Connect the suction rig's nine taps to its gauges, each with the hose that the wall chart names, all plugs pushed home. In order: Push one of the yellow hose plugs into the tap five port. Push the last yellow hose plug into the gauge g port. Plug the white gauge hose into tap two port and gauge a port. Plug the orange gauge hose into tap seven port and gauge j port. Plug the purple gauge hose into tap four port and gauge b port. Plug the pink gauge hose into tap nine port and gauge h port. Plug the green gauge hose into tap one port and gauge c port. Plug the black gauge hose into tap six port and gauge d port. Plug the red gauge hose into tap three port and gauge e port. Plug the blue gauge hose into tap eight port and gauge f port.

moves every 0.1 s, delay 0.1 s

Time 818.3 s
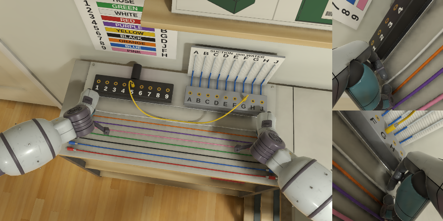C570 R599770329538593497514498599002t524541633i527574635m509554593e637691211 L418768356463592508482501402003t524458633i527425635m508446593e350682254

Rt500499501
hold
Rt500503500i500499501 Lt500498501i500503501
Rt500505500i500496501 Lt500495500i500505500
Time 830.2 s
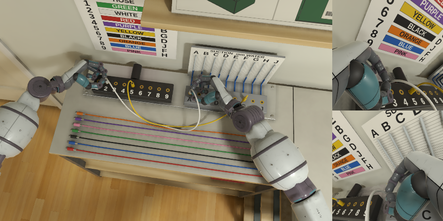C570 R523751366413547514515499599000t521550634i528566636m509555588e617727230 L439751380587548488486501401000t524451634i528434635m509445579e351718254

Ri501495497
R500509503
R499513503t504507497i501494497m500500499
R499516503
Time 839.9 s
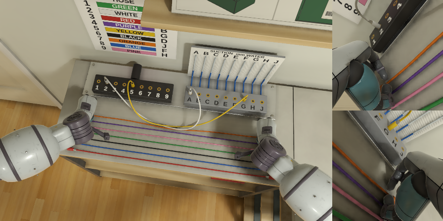C570 R598770323537593496513499599003t524542633i527575635m509554592e640694206 L417768349463593506487502401002t524458633i527425635m508446593e346683251

Rt501501501 Lt500501501
Rt500504500i500497501 Lt500498500i500504500
Rt500505500i500496501 Lt500496500i501505500
Ri501496501 Li501505500
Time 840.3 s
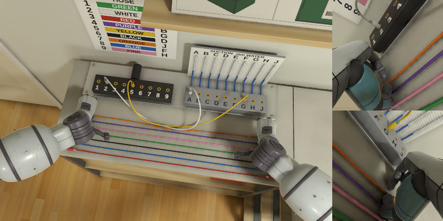C570 R598770323537593496513499599000t524545633i527573635m509554592e640694206 L417768349463593506487502401000t524456633i527428635m508446593e346683251

Rt500503500i501495500 Lt500497500i501505500
Rt500503500i501495500 Lt500497500i500505500
Rt500503500i500495500 Li500505500
Rt500500499i499500500 Lt500501500i500501500
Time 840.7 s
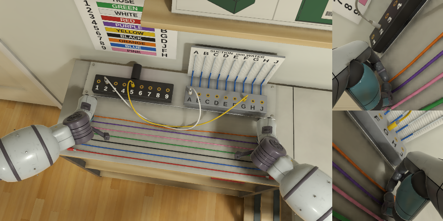C570 R598770323537593497513498599000t524547634i528569635m509554592e640694206 L417768349463593506487502401000t524454633i527432636m508446593e346683251

Rt501509495i501492496m500500498 L499503500t501492496i502509496m500500498
Rt502517490i503484491m500499496 Lt502483491i503516490m500501496
Rt503522487i504480488 Lt503478488i504520487
Rm500500496 Lm500500496
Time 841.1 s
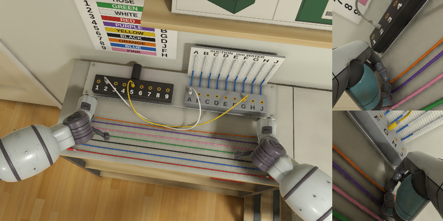C570 R598770323537593496513499599000t524549633i529567634m509554589e640694206 L417769349463593506487502401000t524452633i529435635m508446590e346683251

Rm500500496 Lt503481489i502517489m500500496
Ri503482489m500500496 Lm500500496
Rm500500496 Lt504480488i504519488m500500496
Rm500500496 Lm500500496
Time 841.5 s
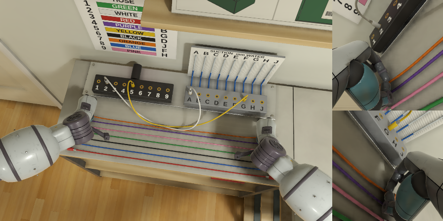C570 R598771323537593496513499599000t524549633i528567634m509554584e640694206 L417768349463593506487502401000t524452633i529435635m508446585e346683251

Rm500500496 Lt504479488m500500496
R501501500m500500497 L499501500m500500496
R500497500m500501497 L500497500i504519487m500499497
R500493500 L500492500i504520487
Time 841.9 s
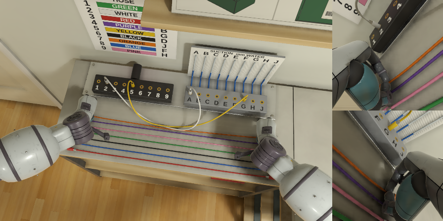C570 R598770323537593496513499599000t524549633i528566634m509554580e640694206 L417768349463593506487502401000t523452633i528435635m509446580e346683251

R499489500t503519489i503483490m500502498 L501488500t504481488i504518488m500498498
R499486500t502515492i502487493m500501498 L501486500t503484491i503515491m500499498
R499485500t502511494i502490495m500501498 L502485500t503488493i502511493m500499498
R499486500t501510494i501491495 L502487500t502489494i502510494
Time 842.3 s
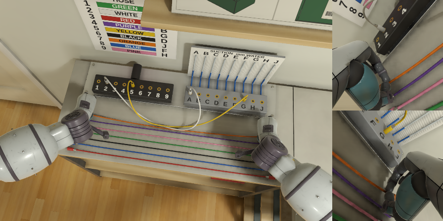C570 R597765323537593496513499599000t525549634i530567635m509556577e640692206 L418762349463593506487502401000t523452634i528435636m509444578e346682251

R499492500m500500501 L501493500
Lm500500501
Rt501511494
hold
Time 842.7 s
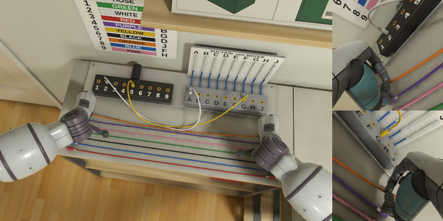C570 R597763323537593496513499599000t524549634i529567635m509556578e640691206 L418761349463593506487502401000t523452634i528435636m509444578e346681250

R500496501500500502500e501496498 L500496501500500498500
R501484502501500507500e504493492 L502484501499500493500e494495493
R502472503502500512500i501490495e507492485 L505472502498500488500e491494488
R502464505502500516500t502512493i501489494 L512465505498500484500t503487493i502512493e492494490
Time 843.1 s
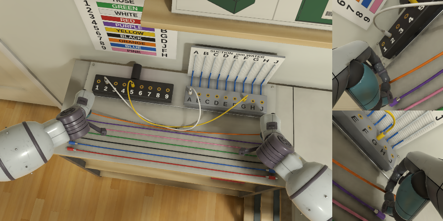C570 R597757324528596498513499599000t524549634i529567635m509556578e642689203 L419754350472596505487501401000t523452634i528435636m509444578e343680248

R501463508502500518500t502515492i502487493 L520464507498500482500t503485492i503514492e496493494
R500464513502500519500t502517490i502485491 L526464511498500481500t503483491i502516490e501492499
R499466516502500519500t504519488i504483489 L531466512497501481500t503481489i502517488
R499467518502500519500t504521487i504481488 L535469513497501482500t504478487i504519486
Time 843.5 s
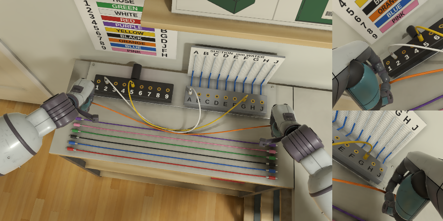C570 R596741329502600501513499599000t524549634i528566635m509556578e643687199 L431739353499600501487501401000t523452634i528435636m509444578e344677247

R499470518503500519500t504523486i504480487 L539471514498500482500t505477486i505521485
R499475518503500519500e499500502 L541475515498500482500e513498513
R499479519502500519500e498501504 L542479515498500481500i505521485e514499514
R498482520502500519500e497505507 L542482515498500481500
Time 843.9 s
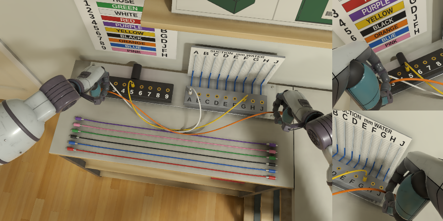C570 R594729337474596504514499599000t524549634i528566636m509556578e643687200 L450727359525597497486500401000t523451634i528435636m509444578e350676253

R497487520503501518500e497510508 L541488515498500481500
R498491519503501518500e498512505 L539492514498500481500
R498494517503500519500e498513504 L537495513498500481500
R499499515503500519500 L533500512498500481500
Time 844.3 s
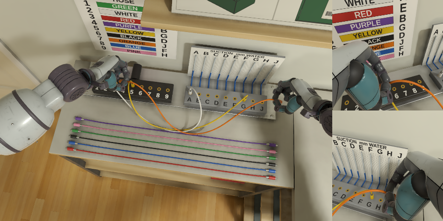C570 R592724345449585508514499599000t524549634i528566636m509556578e641692203 L469722364550586492486500401000t523451634i528435636m509444578e356680260

R499503513502500519500 L530503510498500481500
R499508512502501519500 L526509509498500481500
R499510511503501519500 L523512508498500481500
R499514508503500519500 L518515506498500481500
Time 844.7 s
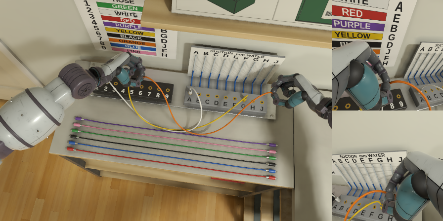C570 R591725351427568511515500599000t524549634i528566636m509556578e640701206 L482723368571569489485500401000t523451634i528435636m509444578e360690264

R500516506502500519500 L514517504498500481500
R499518504502500519500 L510519503498500481500
R499519503502500517500e496529499 L506521503498500482500e500541497
R499522502502500512500e496524499 L502523502498499487500e500536496
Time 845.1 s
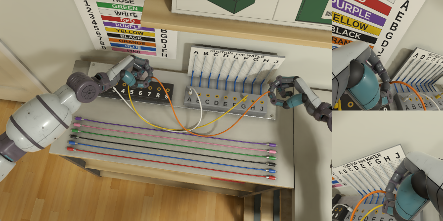C570 R590732353412546513515500599000t524549634i528566636m509556578e638714206 L487729369587547486484500401000t523451634i528435636m509444578e360706264

R499519501501500508500t504521487i504482488 L501520500499499492500e501528497
R500511500t503518489i503484490 L501512499500500496500t504479487i504519486e501516498
R500503499t502514492i502488493m500500499 Lt504483490i504515490m500500499
Rt502512493i502490494 Lt503487493i503512493m500499498
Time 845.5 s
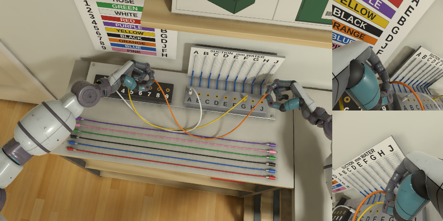C570 R590736354409539514515500599000t525549635i530566636m509556578e637719206 L488734370590541486485500401000t523451634i528435636m509444578e361714263

Lt503488493i502511493m500500499
Ri497490494m500500501
Lm500501501
hold
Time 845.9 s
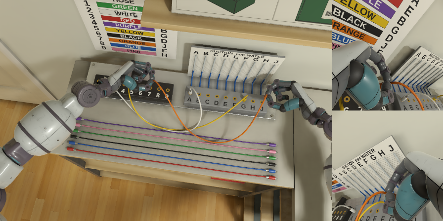C570 R590736354409539514515500599000t522549634i527566636m509556578e637719206 L488735369590541486485500401000t525452634i532436636m509444577e361714263

Lt500488493m500500501
hold
hold
hold
L501506500500500504500
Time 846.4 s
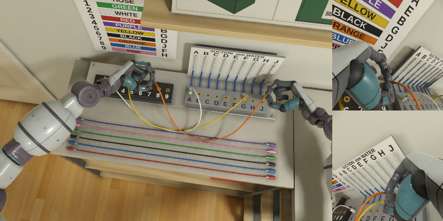C570 R590736354409539514515500599000t522549634i527566636m509556578e637719206 L488735369590541486485500401000t526452634i533436636m509444578e361714263

L502511499499500509500
L502513499499500510500t500487493
L502513499500501511500t501485491i498513491
L502514499500501511500t501484491i498514491
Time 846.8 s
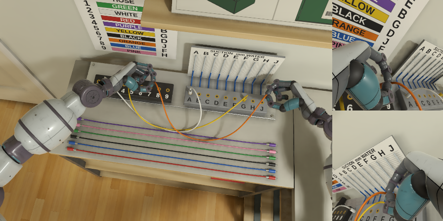C570 R590736353409539514515500599000t522549634i527566636m509556578e637719206 L488740369585551486485498401000t526452634i533436636m509444578e362708265

L502514500500500511500t502482489i500516489
L501514499499500511500e506480505
L501512499499500510500e507481506
L501507500500500507500t504480488i504518487
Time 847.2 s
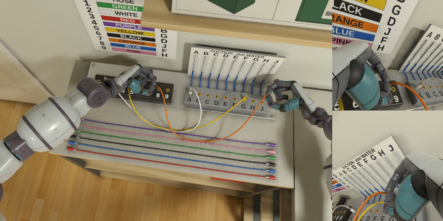C570 R590736354409539514515500599000t522549634i527566636m509556578e637719206 L489746369576563485485495401000t523452634i528435636m509444578e365700267

hold
Lt504484491i503515490m500500499
Lt503488493i502511493
hold
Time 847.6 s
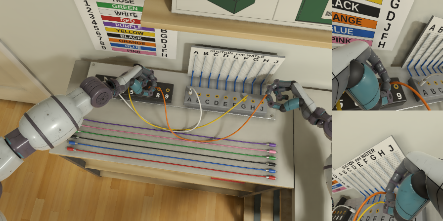C570 R590736354409539514515500599000t522549634i527566636m509556578e637719206 L489748369573567485485495401000t523451634i528435636m509444578e366699268

Lm500500501
L500501499
L500504500
L499506500
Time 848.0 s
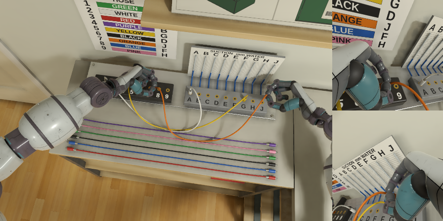C570 R590736354409539514515500599000t522549634i527566636m509556578e637719206 L489748369573567485485495401000t524452634i529435636m509444578e366699268

L499506501
L499505501
L499504501
L498503501
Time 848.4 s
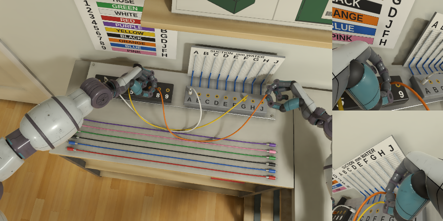C570 R590736354409539514515500599000t522549634i527566636m509556578e637719206 L488751369573567485485494401000t524452634i529435636m509444578e366701268

L498503501
L498502501
L498500502500500498500
L496499504501500496500
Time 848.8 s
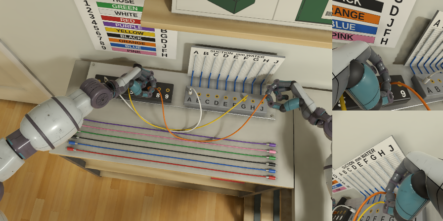C570 R590736354409539514515500599000t522549634i527566636m509556578e637719206 L487751369573567485485495401000t524452634i529435636m509444578e366702268

L495499504501500495500
L494499504501500495500t502487493i501512492
L495500504501500495500t502488493i501511493
L495499504501500495500
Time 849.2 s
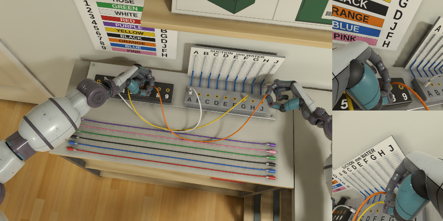C570 R590736354409539514515500599000t522549634i528566636m509556578e637719206 L485751371578562486485497401000t523452634i529435636m509444578e364708266

L495500504501500495500
L495501504501499495500
hold
L499500501
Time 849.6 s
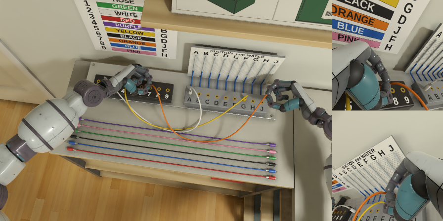C570 R590736354409539514515500599000t522549634i528566636m509556578e637719206 L484751373582556487485499401000t523452634i528435636m509444578e363712265

hold
hold
L500502500
L500504500
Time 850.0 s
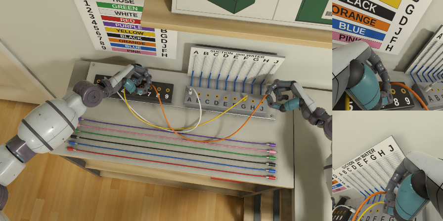C570 R590736353409539514515500599000t522549634i528566636m509556578e637719206 L484750373582556487485500401000t523452634i528435636m509444578e363712265

L500504500
L500503500
hold
hold
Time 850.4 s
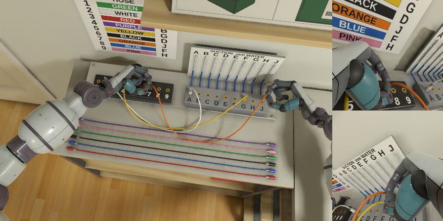C570 R590736353409539514515500599000t522549634i528566636m509556578e637719206 L484752373582556488485500401000t523452634i528435636m509444578e363713265

L500501500
hold
L500499500500501499500
L500490500500501498500
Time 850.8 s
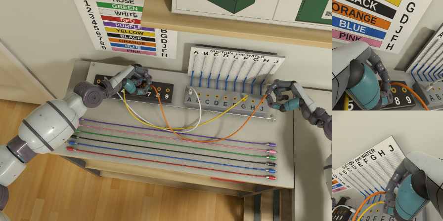C570 R590736353409539514515500599000t522549634i528566636m509556578e637719206 L484752373582556487485500401000t523452634i528435636m509444578e363713265

L501479499500500497500e497492499
L503470496499500493500e495494497
L505469493499500490500
L506475491499500490500t503487493i502512492
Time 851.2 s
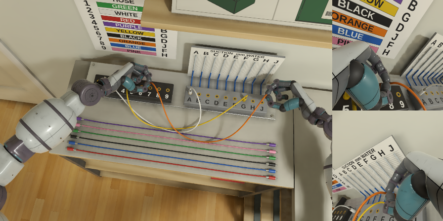C570 R590736353409539514515500599000t522549634i528566636m509556578e637719206 L485742372586550487485500401000t523452634i528435636m509444578e361712264

L507481492499500491500t503485492i502514491
L504491495t503485491m500500501
L501497498500501498500
Lt502488493i501511493
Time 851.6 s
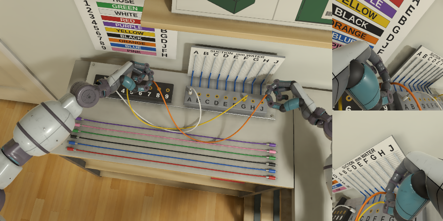C570 R590736354409539514515500599000t522549634i528566636m509556578e637719206 L487735369590541486485500401000t524451634i529435636m509444579e360714262

L500500500500500499500
Lt502487493i501512492m500500499
Lt502488493i501511493
L500501500
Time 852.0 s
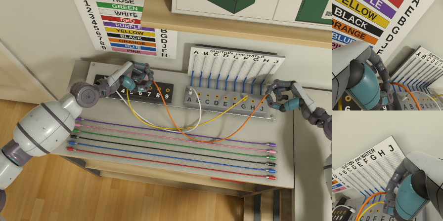C570 R590736354409539514515500599000t522549634i528566636m509556578e637719206 L487735369590540486484501401000t523452634i528435636m509444579e360715262

L502506500499500503500
L504512501499500506500
L504513501499500507500t503487493i502512492
L504514500499500508500t503488493i502511493e504482506
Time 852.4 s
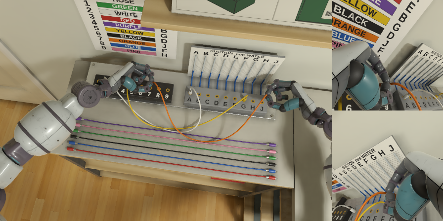C570 R590736354409539514515500599000t522549634i528566636m509556578e637719206 L488738369588545485484499401000t523452634i528435636m509444578e362712264

L504514499499500508500t503486492i502513491e505483506
L504513500499500508500t501487493i498511493e506486506
L504514500499500508500t501486492i499512492
L504513500499500507500
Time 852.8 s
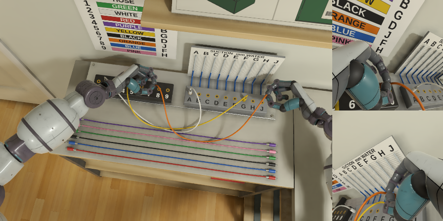C570 R590736353409539514515500599000t522549634i528566636m509556578e637719206 L489745369582555485485496401000t524451634i530435636m509444578e364706266

L502507500t502487492
L501502500500500502500t503488493i502512493
L500500500i502511493
hold
